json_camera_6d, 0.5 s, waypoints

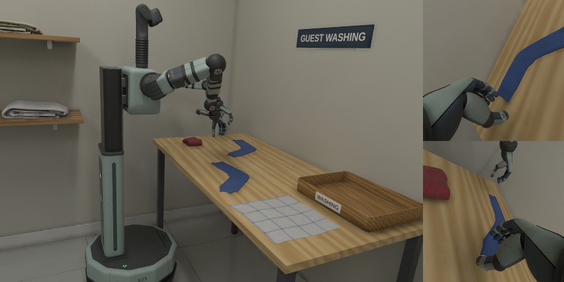R 32 -39 1806, -7 96 26, 60 -17 78, 47, tips 13 9 104, 18 69 105, 3 69 105, -10 69 103. L 93 -118 2108, -6 96 26, -100 -5 -4, 33, tips 13 -17 104, 18 -62 105, 3 -62 105, -10 -62 102. Base. Camera 548, 6 -96 -26
{"right": {"position": [0.032, -0.039, 1.806], "rotation": [-0.796, -0.207, 0.569, 0.601, -0.167, 0.781], "gripper": 0.047, "thumb": [0.013, 0.009, 0.104], "index": [0.018, 0.069, 0.105], "middle": [0.003, 0.069, 0.105], "ring": [-0.010, 0.069, 0.103]}, "left": {"position": [0.093, -0.118, 2.108], "rotation": [0.029, 0.261, -0.965, -0.998, -0.050, -0.043], "gripper": 0.033, "thumb": [0.013, -0.017, 0.104], "index": [0.018, -0.062, 0.105], "middle": [0.003, -0.062, 0.105], "ring": [-0.010, -0.062, 0.102]}, "base": [0.000, 0.000, 0.000]}

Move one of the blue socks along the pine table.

{"right": {"position": [0.032, -0.038, 1.805], "rotation": [-0.796, -0.206, 0.569, 0.602, -0.168, 0.781], "gripper": 0.047, "thumb": [0.013, 0.010, 0.104], "index": [0.018, 0.069, 0.105], "middle": [0.003, 0.070, 0.106], "ring": [-0.011, 0.069, 0.102]}, "left": {"position": [0.093, -0.118, 2.107], "rotation": [0.028, 0.261, -0.965, -0.998, -0.050, -0.043], "gripper": 0.033, "thumb": [0.013, -0.017, 0.104], "index": [0.018, -0.062, 0.104], "middle": [0.003, -0.062, 0.105], "ring": [-0.010, -0.062, 0.102]}, "base": [0.071, -0.025, -0.001]}
